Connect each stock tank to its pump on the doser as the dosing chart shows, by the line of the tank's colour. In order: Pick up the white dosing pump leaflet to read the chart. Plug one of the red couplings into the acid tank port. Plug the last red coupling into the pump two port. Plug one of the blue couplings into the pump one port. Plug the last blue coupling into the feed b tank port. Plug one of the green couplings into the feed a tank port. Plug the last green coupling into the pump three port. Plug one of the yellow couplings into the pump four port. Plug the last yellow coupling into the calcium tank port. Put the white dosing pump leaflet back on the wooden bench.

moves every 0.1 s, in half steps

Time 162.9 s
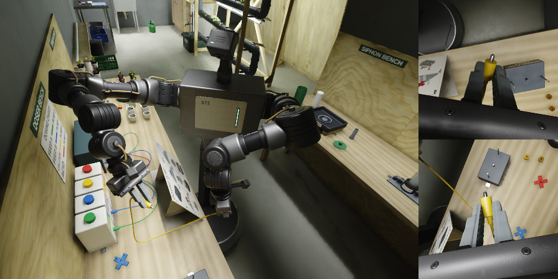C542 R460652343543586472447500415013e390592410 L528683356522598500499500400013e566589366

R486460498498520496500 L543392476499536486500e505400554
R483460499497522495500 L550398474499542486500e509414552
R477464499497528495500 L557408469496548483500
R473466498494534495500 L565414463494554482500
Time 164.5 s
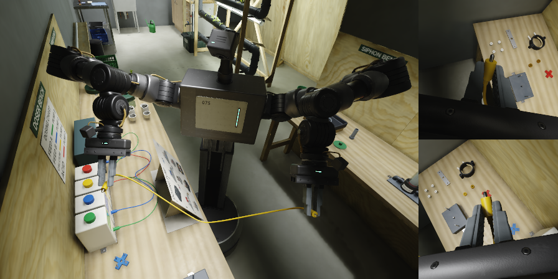C542 R435629341498571430400500503013e387580425 L577629324495571430400499506013e631564396

R475486502494524500500e524460509 L516480487493520499500
R480492502497516500500e518472507 L502488494496510499500
Re510486503 L496496499498504499500
hold
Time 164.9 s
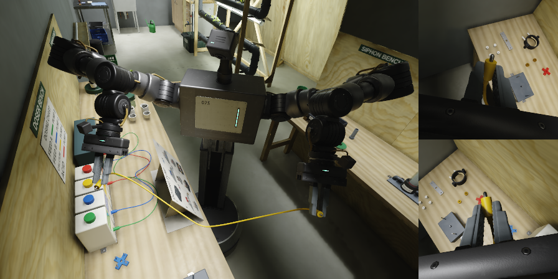C542 R432627342491570429401500513013e390574427 L578627323491569428401500513013e638568399

hold
L503502500
R502498501
hold
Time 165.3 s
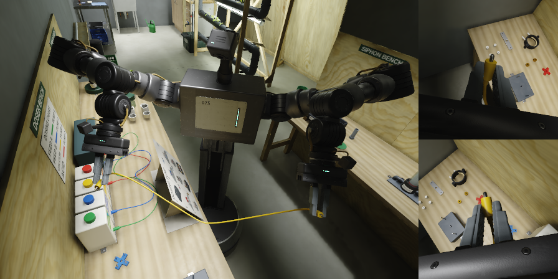C542 R432627342491570429401500513013e390573427 L579627323491569429401500513013e638568399

hold
R497500503
hold
hold
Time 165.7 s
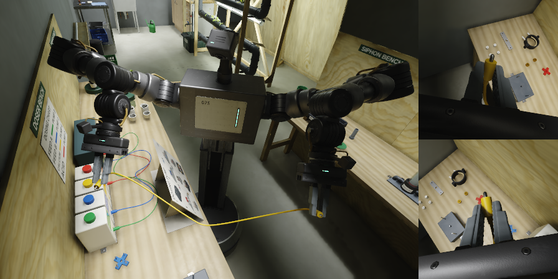C542 R432627342491570429401500513013e390574427 L578627323491569429401500513013e638568398

hold
hold
B498500498
B490500488
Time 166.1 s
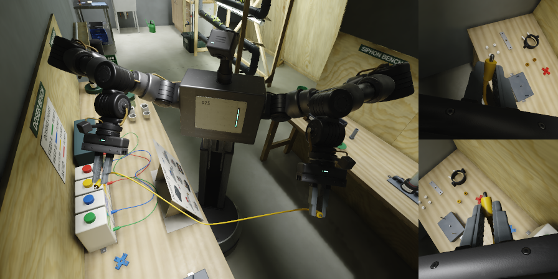C542 R431627343490570429401500514013e390574428 L578627322490569429401500514013e638568398

B478500473
R495496509 L495496509 B466501461
R493492518 B457501454
L497490516 B449502444
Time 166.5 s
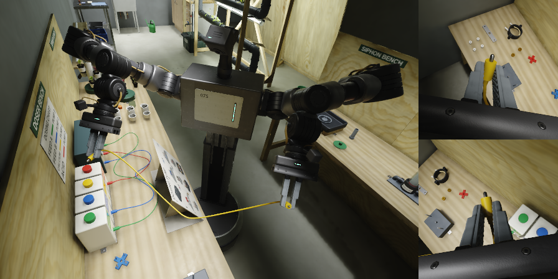C542 R415627372480570431404500528013e387574457 L557628331480570431404500528013e630568397

L501494508 B445502437
R505498504 B446502435
B449502438
R501502496500502500500 B456501446
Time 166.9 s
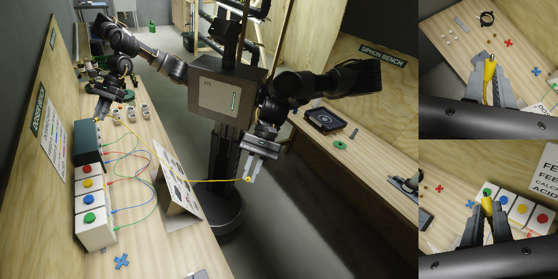C542 R403627419467569436411500546013e392574508 L534627351467569436411500546013e617567400

B466500458
R502502491 L502504494 B477500471
B489499485
R502504486 L503506487 B491499496
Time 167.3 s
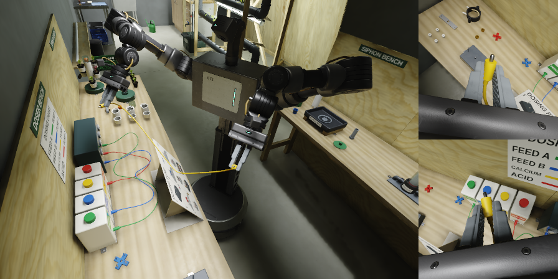C542 R401627437462569438415500553013e397574530 L527627359463569438415500552013e612567403

B480499499
B464499499
R507490516499498502500 B453499500
B450499500
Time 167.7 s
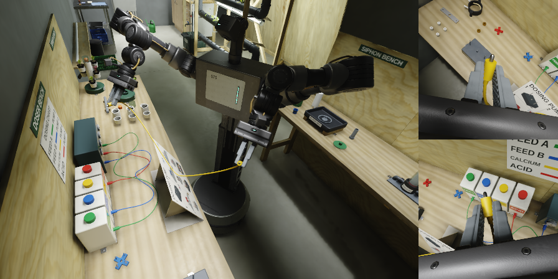C542 R408628446463570439415500552013e404573541 L534628369463570439415500552013e620568414

R514488527 B454499499
B465499499
B483499499
B499499494
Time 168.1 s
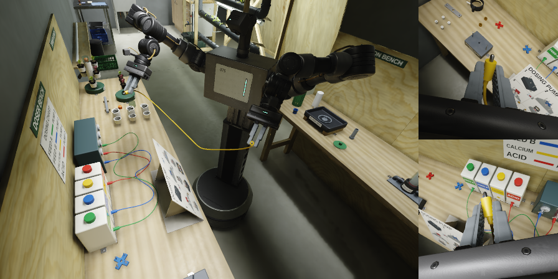C542 R417625461462569438415500552013e412574553 L543626384462568438415500552013e628568427

B508499485
B512499473
R500494513 L500494513 B515499462
B518499452
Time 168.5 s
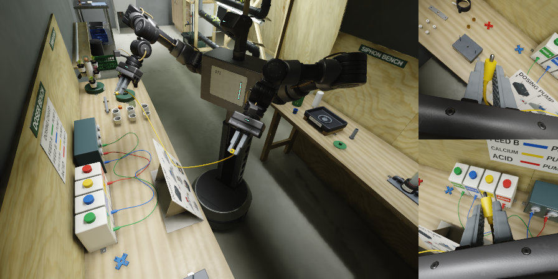C542 R405627467457570443420499560013e410574560 L524627379457569442420500560013e616568417

R501496511 L499494510 B522498443
B525498435
R491508489 L489508488 B528498430
B530498428
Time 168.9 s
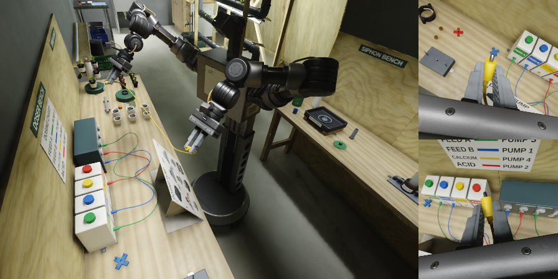C542 R386627489447570452433499574013e410574579 L485628379447570452433500574013e585568400

R499498504500502500500 L499498504 B531497422
R504496511 B531497420
L501494508 B530497424
B529497427
